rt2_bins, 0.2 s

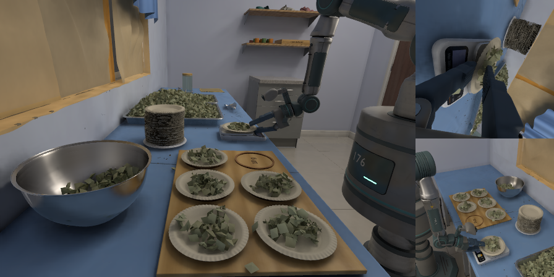R 360 -451 62, 89 -13 -44, 44 -7 90, 18. Base. Camera 617 531 342, -6 -94 -33, -100 5 3

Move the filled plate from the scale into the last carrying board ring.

0 130 128 132 128 128 128 205 128 128 128
